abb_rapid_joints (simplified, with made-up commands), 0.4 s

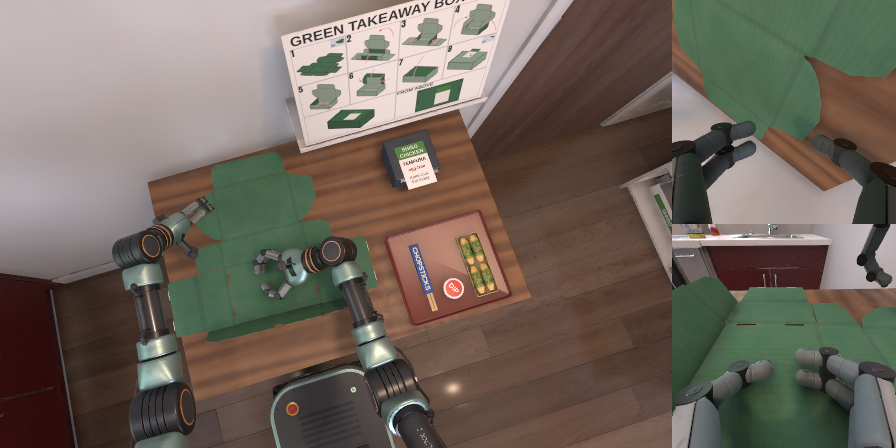R joints 28 -6 58 57 -84 -4, 565 28 16, 2 89 -46, 100 0 4, 21, tips 0 -20 129, 12 18 130, -12 19 130. L joints 52 -2 43 20 -69 -69, 755 132 65, 42 -35 -84, -27 83 -48, 57, tips 0 37 136, 12 -36 137, -12 -36 137. Torso joints 754. Base. Camera 413 -133 1147, 20 -6 -98, -28 -96 0
T_ROB_R: MoveAbsJ [28.2,-6.5,57.5,57.1,-83.6,-4.2], v10, fine, tool0;
T_ROB_R: g_MoveTo 20.8;
T_ROB_R: Set_thumb [0.0,-19.6,129.4];
T_ROB_R: Set_index [11.5,18.1,130.3];
T_ROB_R: Set_middle [-11.5,18.5,130.2];
T_ROB_L: MoveAbsJ [51.7,-2.3,42.5,19.8,-68.6,-69.0], v10, fine, tool0;
T_ROB_L: g_MoveTo 56.6;
T_ROB_L: Set_thumb [0.0,37.3,135.5];
T_ROB_L: Set_index [11.5,-36.5,136.9];
T_ROB_L: Set_middle [-11.5,-36.5,136.9];
Set_torso [753.5];
Set_base [0.0,0.0,0.0];

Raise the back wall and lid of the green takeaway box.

T_ROB_R: MoveAbsJ [28.5,-6.3,53.8,57.1,-83.1,-4.8], v50, fine, tool0;
T_ROB_R: g_MoveTo 21.0;
T_ROB_R: Set_thumb [0.0,-18.9,129.6];
T_ROB_R: Set_index [11.5,18.9,130.7];
T_ROB_R: Set_middle [-11.5,18.9,134.7];
T_ROB_L: MoveAbsJ [57.0,-2.9,26.0,19.8,-54.0,-75.6], v200, fine, tool0;
T_ROB_L: g_MoveTo 57.1;
T_ROB_L: Set_thumb [0.0,37.5,135.6];
T_ROB_L: Set_index [11.5,-36.5,137.0];
T_ROB_L: Set_middle [-11.5,-36.5,137.0];
Set_torso [752.3];
